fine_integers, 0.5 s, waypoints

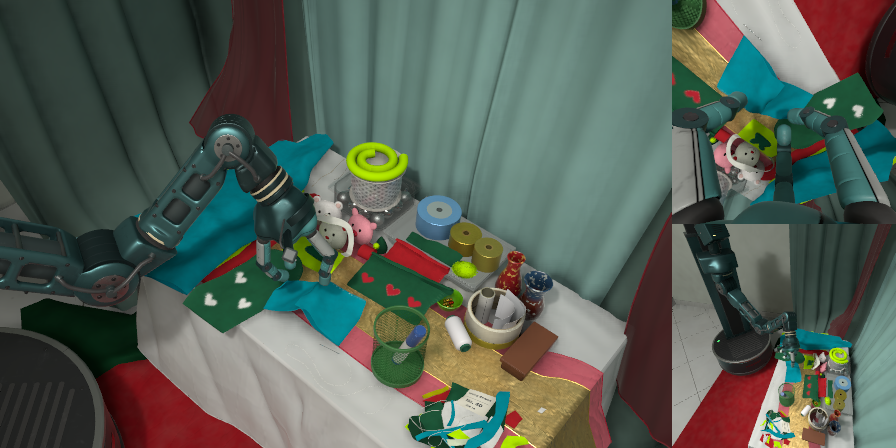R 588 162 90, 5 -2 -100, -92 40 -5, 40, tips 0 -56 153, 12 7 153, -12 7 152. Camera 627 -567 891, 3 72 -69, 100 -3 1
58773,16193,8957,-17040,26045,-652,3971,0,-5629,15258,1203,695,15272,-1238,715,15241

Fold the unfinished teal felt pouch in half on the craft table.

61057,16046,4358,-15810,27784,1783,4002,0,-5610,15259,1193,731,15269,-1253,708,15238
